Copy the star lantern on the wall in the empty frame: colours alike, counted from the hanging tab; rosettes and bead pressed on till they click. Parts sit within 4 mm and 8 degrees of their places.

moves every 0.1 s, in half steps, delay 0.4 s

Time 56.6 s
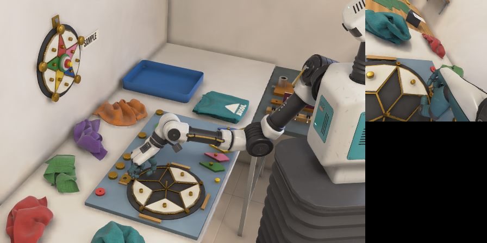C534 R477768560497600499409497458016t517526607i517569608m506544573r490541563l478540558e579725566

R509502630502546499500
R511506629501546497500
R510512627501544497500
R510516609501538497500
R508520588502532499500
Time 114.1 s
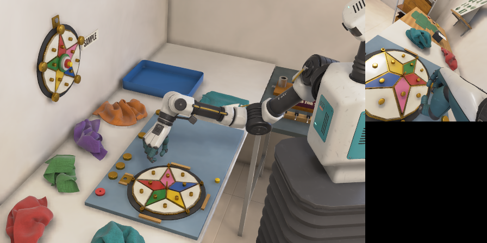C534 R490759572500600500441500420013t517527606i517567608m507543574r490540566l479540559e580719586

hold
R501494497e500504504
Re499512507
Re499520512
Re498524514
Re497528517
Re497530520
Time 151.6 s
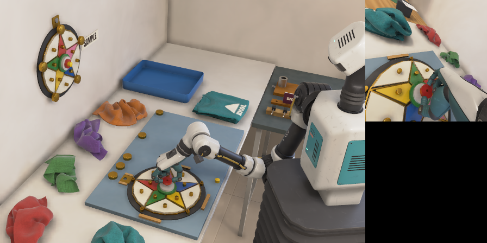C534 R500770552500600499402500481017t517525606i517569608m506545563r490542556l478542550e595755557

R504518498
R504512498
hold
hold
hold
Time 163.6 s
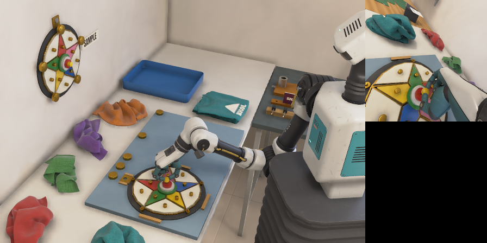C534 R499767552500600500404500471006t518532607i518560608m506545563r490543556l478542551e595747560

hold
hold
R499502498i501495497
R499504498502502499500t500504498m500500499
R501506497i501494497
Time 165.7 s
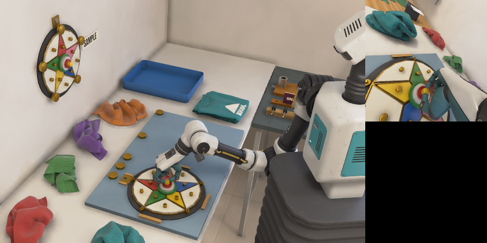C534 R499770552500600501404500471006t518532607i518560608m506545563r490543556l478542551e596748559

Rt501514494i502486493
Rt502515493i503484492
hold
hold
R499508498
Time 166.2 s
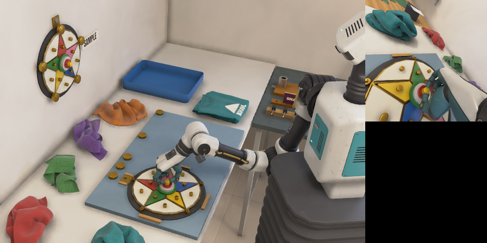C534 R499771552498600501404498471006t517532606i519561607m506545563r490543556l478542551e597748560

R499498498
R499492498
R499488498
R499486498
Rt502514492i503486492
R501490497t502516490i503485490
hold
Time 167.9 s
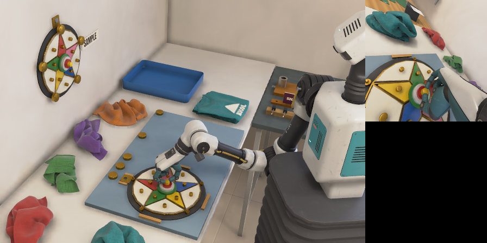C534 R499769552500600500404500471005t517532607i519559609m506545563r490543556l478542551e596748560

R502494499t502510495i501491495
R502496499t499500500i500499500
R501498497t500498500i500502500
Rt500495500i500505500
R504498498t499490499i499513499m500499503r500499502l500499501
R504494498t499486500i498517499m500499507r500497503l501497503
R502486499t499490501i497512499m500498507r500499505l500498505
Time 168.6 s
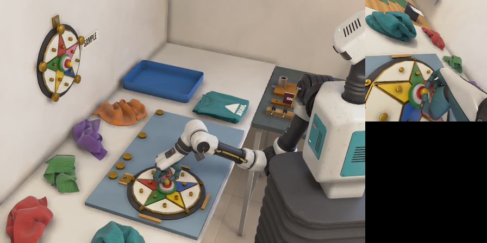C534 R499769552500600500404500471005t517532608i519559609m506545563r490543556l478542551e596748560

R497476504t499495500i498506499m500500506r500499503
R484466517t500499499m500500505l500500503
R467462537r500500503
R445466564r500501504l501500502
R427476582
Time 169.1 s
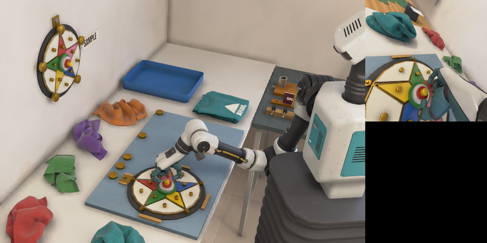C534 R499768552500600500404500471027t515518608i517576608m506543569r490541559l479539554e596747560

R417484593r500500502l500500502
R417492593
R417500593l500500501
R419508592r500499501
R423518591
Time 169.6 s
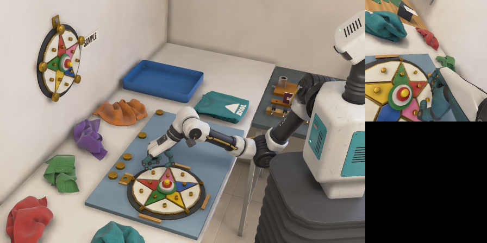C534 R489761563500600500404500471029t516517607i516578608m506543574r490542564l479539558e586742572

R428528583
R439538569
R453544553501500502500
R472542532
R488534515
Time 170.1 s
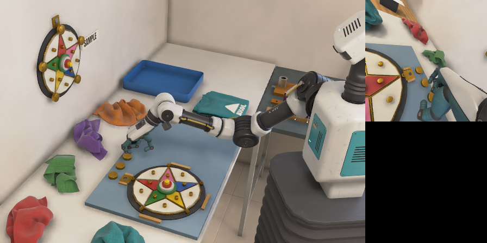C534 R469763586500600500404500471029t516517607i516578608m506543574r490540566l478539559e568729582

R498522501
R501508497
hold
hold
hold
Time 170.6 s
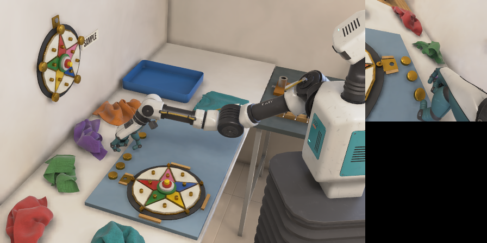C534 R458773599500600499404500471029t516517607i516578608m506543574r490540566l478539559e555718581

hold
hold
R505494497
hold
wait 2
R504512498
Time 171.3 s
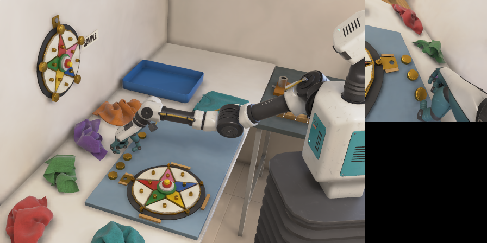C534 R458774599500600500404500471029t516517607i516578608m506543574r490540566l478539559e555718580

R505526497
R505528497500502500500
R504518498
R504508498
R503502496
hold
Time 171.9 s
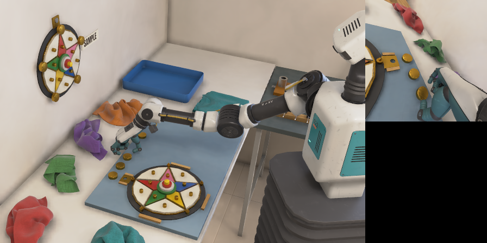C534 R458777598500600500404500471029t516517607i516578608m506543574r490540566l478539559e555719580

hold
R504496498
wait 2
Rt501505500i500495500
hold
Ri501495500
Rt501502500i501495500
R502496499i501495500
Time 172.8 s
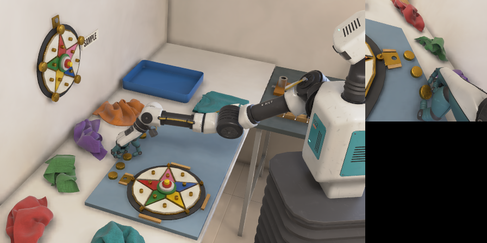C534 R458780598500600500404500472029t516517607i516578608m506543574r490540566l478539559e555719579

Rt500501500i500495500
Rt499498500i500499500
Rt499501499i500497499m500500499r500500499l500500499
Rt500505498i501495497m500500497r500500497l501500497
Rt501508498i501493497
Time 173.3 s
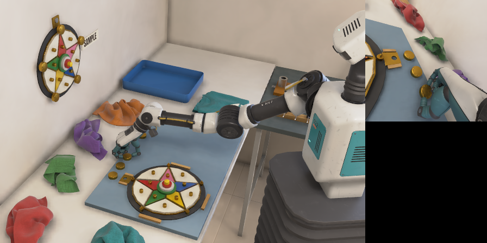C534 R458780598500600500404500472020t517522607i517570608m506543574r490540566l478539559e555718579

R503490496m500500497r500500497l501501497
R504482496t501509497i501491497m500500497r500500497l501501498
R507468487t501509497m500500497l500500498
R511454472m500500497r500500497l500500498
R516446447t500507497i501492497m500500497l500500498
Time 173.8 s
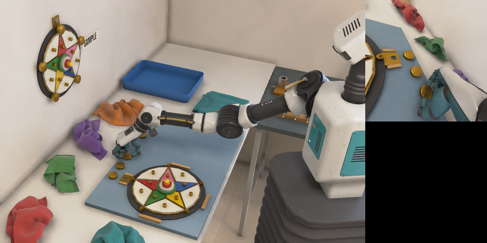C534 R458780599500600500404500472018t516522606i517568607m506543571r490540563l479539557e554718579

R523448417t500504498i501494498m500500497r499500497l500501498
R527462394t500505498i501493498m500500497l500501498
R531478384t500506498i501492498m500501498r500501498
R529494389t500507497m500501498l500501499
R525508407t501508497i502491497m500501499
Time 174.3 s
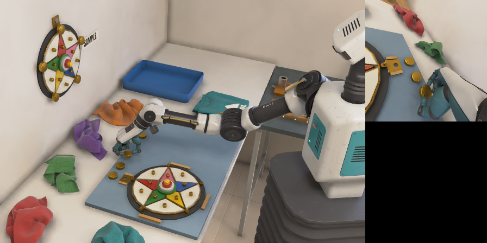C534 R459773594500600500404500472018t517523607i517568608m507543567r491540559l479540554e559723579

R518516433i502490496r500501499
R513520460
R505514479500498500500r499501499
hold
R503500496
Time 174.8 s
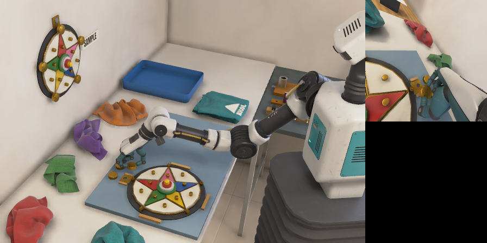C534 R466769569499600500404500472018t517523607i517568608m507545563r490541557l478541551e567734568

hold
hold
R502500499
R503502501
R503504501
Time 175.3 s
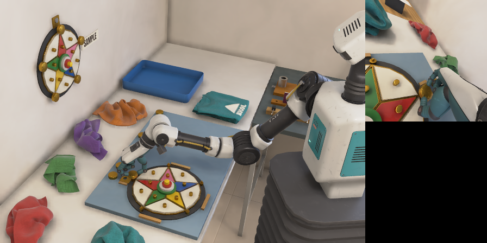C534 R467772563500600500404500471018t517523607i518568608m507545563r490542556l478542551e568735564

R503502501500502500500
R502502499
R501502497
hold
R504502498
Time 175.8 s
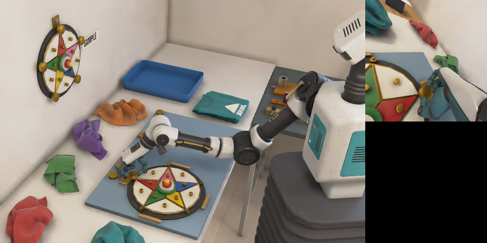C534 R467774564500600500404500471018t517523607i518568608m507545563r490542556l478542551e569736564

hold
hold
hold
R504502498t501513495i502486494r500501500
R502506499500498500500t502516493i503484492
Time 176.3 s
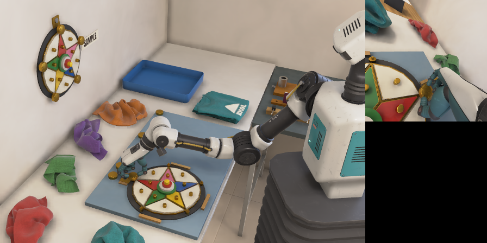C534 R467775564500600500404500472018t517523607i518568608m507545563r490542556l478542551e569736564

R502512499t502517493i503482492
R502512499
R504518498
R504522498
hold
R504522498
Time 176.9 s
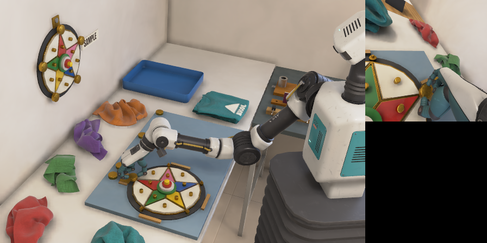C534 R467776564500600500404500471018t517523607i518568608m507545563r490543556l478542551e569736564

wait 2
R504510498
R504500498
R504492498
R504488498
R504486498
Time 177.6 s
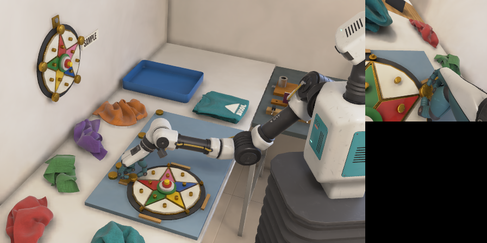C534 R467776564499600500404499471018t516523606i517568608m507545563r490543556l478542551e569736563

R504488498500500500500t502516494i503483492
Rt502518493i503482491
hold
hold
R502494499t501509496i502490496
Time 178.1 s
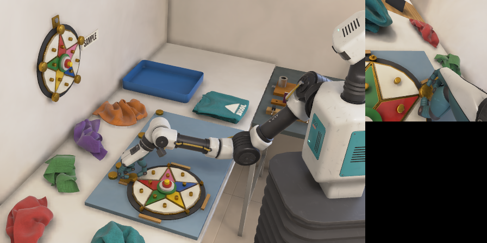C534 R467776564500600500404500471018t516523607i517568609m507545563r490543556l478542551e569736564

R502496499t501500500i500499500
Rt500498500i500502500
R502496499t499495501i499504500
R502496499t498492500i499510499m500499503r500499502l500499501
R502494499t499495499m500500506r500498504l500499504
R502486499i499505499m500500506r500499503l500499503
R499478503t501500499i500500499m500500506r500499506l501499505
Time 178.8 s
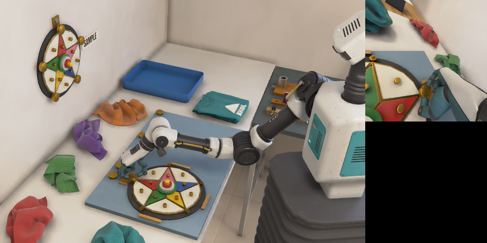C534 R467776564500600500404500471019t516523608i517569609m507545563r490543556l478542551e569736564

R488470517m500499505l501499504
R474470538m500499504r500499505l501499504
R457478562r500500502
R447490576r500500502
R448500575r500500501
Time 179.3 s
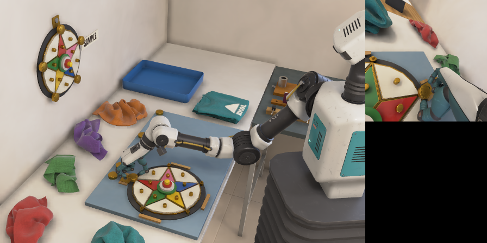C534 R467774564500600500404500471030t515516607i516578608m507544570r490541561l478540555e568735564

R459508561
R475514539
R487514522
R496508506
R500500500
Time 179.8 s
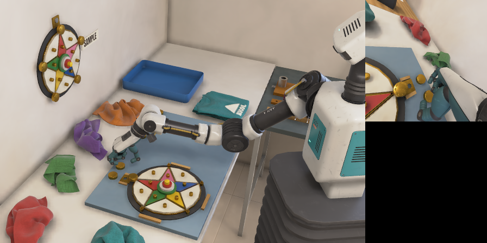C534 R457771578501600500404501471029t516516607i516577607m507543574r490540566l479539559e557725570

hold
hold
R504512498
R504526498501500502500
R504530496
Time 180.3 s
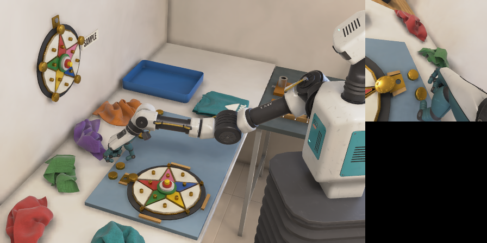C534 R453774584500600500404500471029t516516607i516577607m507543574r490540566l479539559e552719571

R503518496
R504508498
R502502499
hold
hold
hold
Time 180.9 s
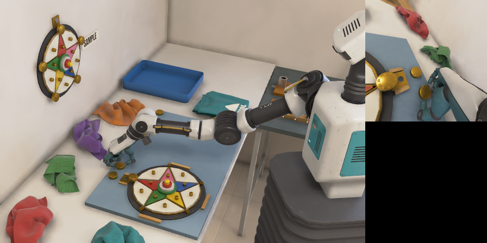C534 R453779584500600500404500471029t516516607i516577607m507543574r490540566l479539559e552719570

Rt501505499i501495500
hold
R504494498t501505500i501495500
Rt500503500i500495500
Ri500495500
Ri500495500
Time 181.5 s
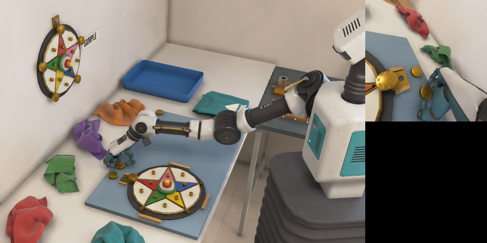C534 R453780584500600500404500471025t516519606i517575607m507543574r490540566l479539559e551719570

Rt500498500i500499500
Rt500502499i500497498m500500499r500500498l500500499
Rt500506498i501494497m500500497r500500497l500500497
Rt500507498r500500497l501500497
Rt501509498i501491498m500500497r500500497
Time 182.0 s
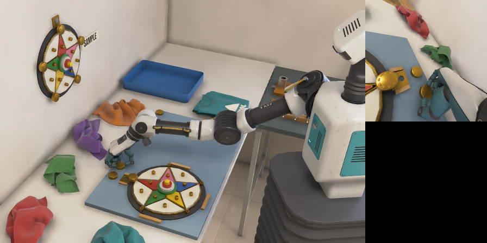C534 R453780584500600500404500471019t516522606i517568608m507543574r490540566l479539559e551719570

R504488498m500500497r500500497l501501498
R505478493m500500497l501500498
R509464482500498500500m500500497r500500497l500500498
R517454467500494500500i502491496m500500497l500500498
R527450442500488500500
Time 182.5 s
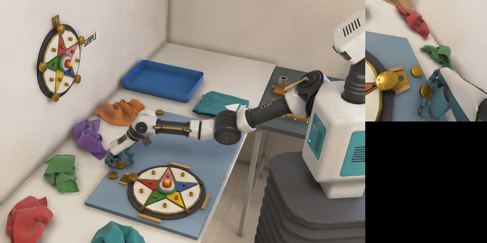C534 R453780584500600500404500471018t516523607i517568608m507543570r490540562l479539556e551719570

R537452418500484500500m500500497r500501498l500501498
R542462405500480500500
R543470400500480500500
R545480399499478498500m500501499r500501499l500501499
R544486397499478498500
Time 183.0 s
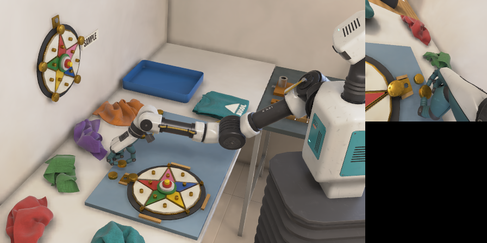C534 R456771576499600500406500466018t517523607i518568608m507543566r490540559l479540553e556724570

R544492397499478498500
R544496397499480498500m500501499r499501499
R544504397499478498500
R543508402500480500500
R537516414500482500500
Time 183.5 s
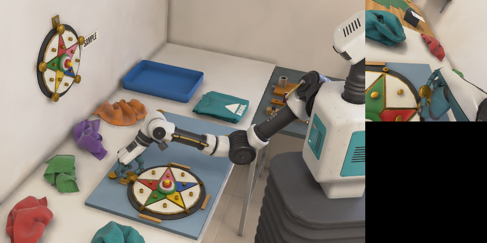C534 R467766552499600500413500451018t517523607i518568608m507544563r490541557l478541551e564733561

R530522431500486500500
R520524456499490498500
R512522476
R506510490500498500500
hold
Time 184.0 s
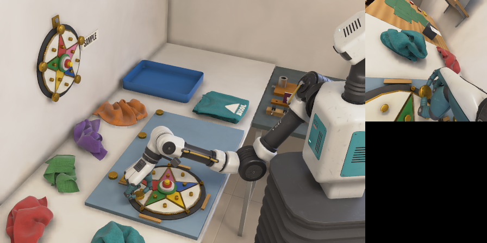C534 R476769530500600500422500437019t517523607i518568608m507545562r490542556l478541551e570738545

hold
R501500497
R501502497
R502504499
R502502499
R502502499
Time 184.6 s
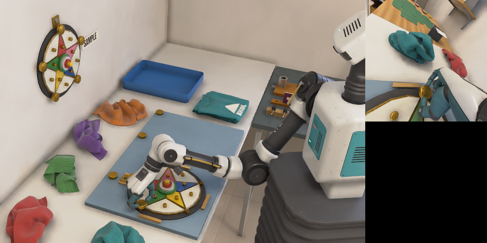C534 R479772525500600500424500435019t517523607i518568608m507545562r490542556l478541551e573739541

R502502499
R502502499
hold
R502500499
hold
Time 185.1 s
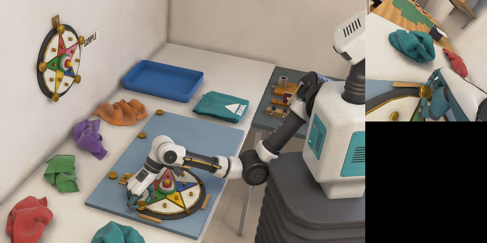C534 R478774525500600500424500435019t517523607i518568608m507545562r490542556l478541551e573739541

Rt502509496i501492497r500501499l500501500
hold
hold
hold
hold
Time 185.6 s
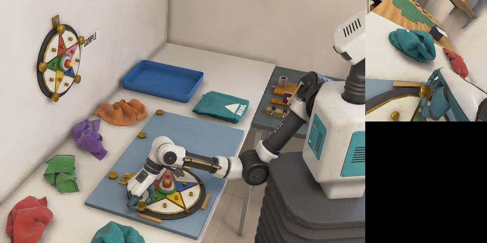C534 R478775525500600500424500435019t517523607i518568608m507545562r490542556l478541551e573739541

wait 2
R501502497t501513494i502487494m500500501
R501506497501502502500t501516493i502484492
R502512499t501517493i503482492
R502514499
R502518499m500500499
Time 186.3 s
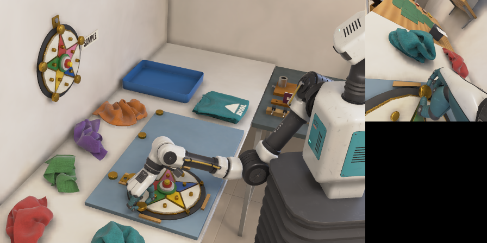C534 R478775525500600500424500435019t518523607i518568608m507545562r490543556l478542551e573739541

R502524499
hold
hold
hold
R502510499
